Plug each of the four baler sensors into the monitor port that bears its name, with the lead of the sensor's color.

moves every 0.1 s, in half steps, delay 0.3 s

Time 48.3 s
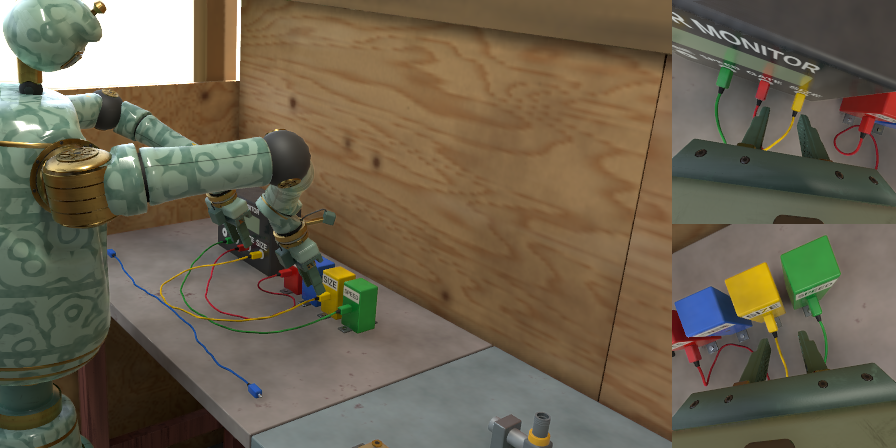C519 R497663623539591518544499410040e484572553 L449662690528591530573500432040e367585693

R477492433498538501500 L422492510500466500500
R478496431498538501500 L421496513500466500500e451486508
R478498431500538500500 L421498513501466502500e455486507
R479500433500536500500 L422500512499466503500
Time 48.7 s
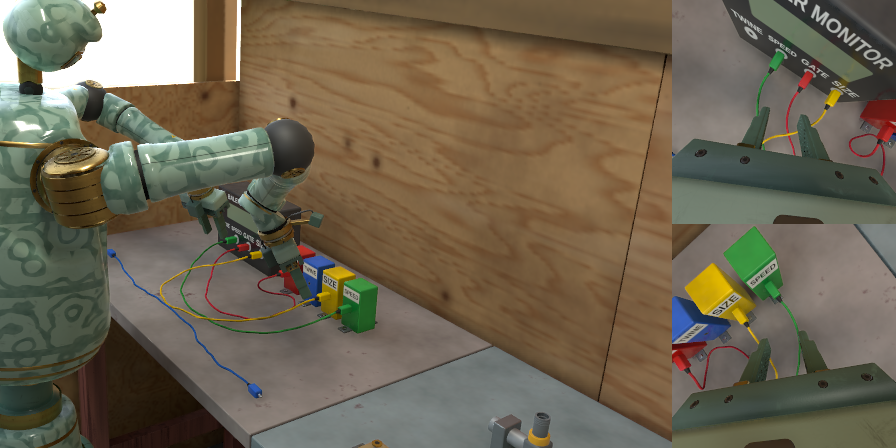C519 R492660610542590507517500402040e486569548 L432659692520591537588500452040e357582695

R481502432498536501500 L423502514499466503500
R480504435498536501500 L423504514501468502500
R479506433500538500500 L423504514501468502500
R480506430500538500500 L423506514500466500500
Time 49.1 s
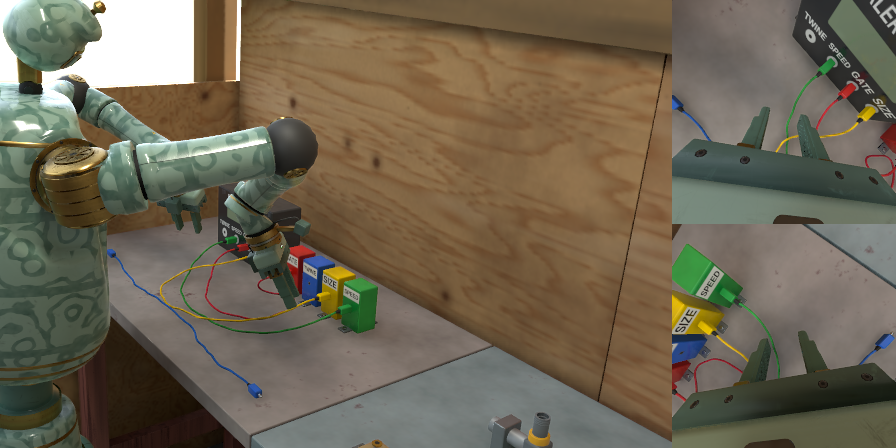C519 R488660595543590495490500401040e487567542 L416659696510591540597500476040e346581697

R481508432500536500500 L425508513500466500500
R481510432500538500500 L423510514501466502500
R482510434500538500500 L424510516501468502500
R484512433498536501500 L424512516501468502500
